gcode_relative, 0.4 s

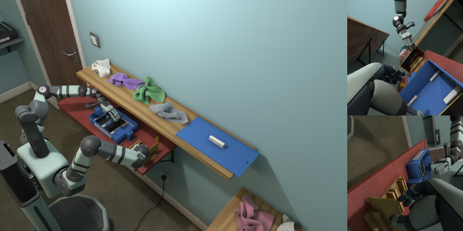R 449 -298 884, 44 1 -90, -3 100 -1, 26, tips 13 20 105, 18 59 106, 4 59 105, -11 59 102. L 505 41 897, 2 -43 -90, -2 90 -43, 81, tips 13 10 103, 18 -89 104, 3 -89 106, -10 -90 102. Base. Camera -137 -1096 2116, 53 50 -69, 69 -72 1

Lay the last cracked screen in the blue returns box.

T1 G91 G1 X5.3 Y0.4 Z-12.4 A0.0 B0.0 C0.0 S26.3
T2 G91 G1 X-19.2 Y-23.1 Z42.5 A-11.3 B-0.4 C0.1 S80.6
